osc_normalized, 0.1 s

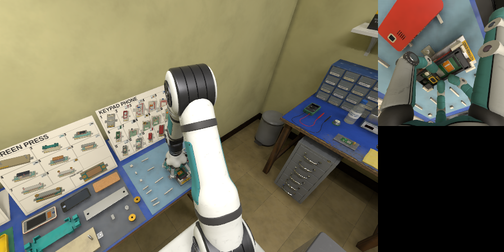R 479 -138 27, 0 0 -100, -3 100 0, 29, tips 0 -23 132, 112 -37 130, 14 18 132, -13 18 132, -110 -36 132. Base. Camera 7 137 850, 58 -43 -69, -60 -80 0

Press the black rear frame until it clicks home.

[-0.004, -0.002, -0.015, 0.000, 0.000, 0.000, 0.63, 0.000, 0.000, 0.000, 0.000, 0.000, 0.000, 0.000, 0.000, 0.000, 0.000, 0.000, 0.000, 0.000, 0.000, 0.000, 0.000, 0.000, 0.000]
